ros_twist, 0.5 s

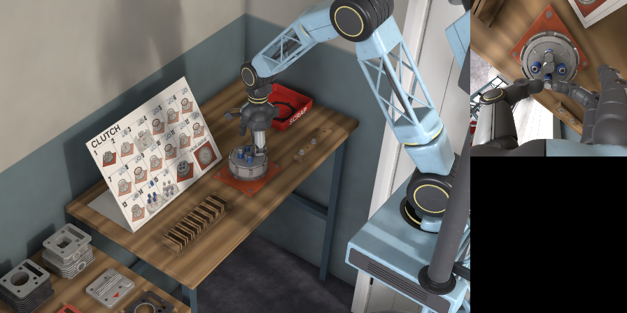R 634 12 97, -3 3 -100, 73 -69 -5, 14, tips 0 -21 158, 30 98 175, 0 16 160, -30 99 175. Base. Camera -359 1367 1486, 47 -60 -65, -78 -63 1

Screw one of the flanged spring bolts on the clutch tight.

twist: {linear: {x: -0.001, y: 0.000, z: 0.062}, angular: {x: 0.00, y: 0.00, z: 0.00}}
gripper: {position: 0.025}
thumb: {thumb_x: 0.000, thumb_y: -0.008, thumb_z: 0.000}
index: {index_x: 0.000, index_y: 0.041, index_z: -0.025}
middle: {middle_x: 0.000, middle_y: 0.012, middle_z: 0.000}
ring: {ring_x: 0.000, ring_y: 0.039, ring_z: -0.025}
cmd_vel: {linear: {x: 0.000, y: 0.000}, angular: {z: 0.000}}
